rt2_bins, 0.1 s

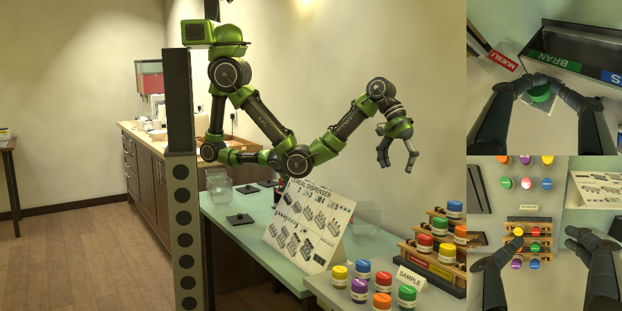R 563 -471 1160, 0 1 -100, -45 89 1, 65, tips 0 -41 145, 12 40 146, -12 40 146. L 426 81 891, 68 -19 -71, -16 91 -39, 18, tips 0 16 143, 12 -3 140, -12 -34 148. Base. Camera -9 -1707 1494, 6 97 -22, 100 -7 -4

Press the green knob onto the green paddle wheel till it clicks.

0 128 128 128 128 128 128 124 128 128 128 128 128 128 128 128 128 128 128 128 128 128 128 212 128 129 128 128 127 128 128 127 128 128 128 128
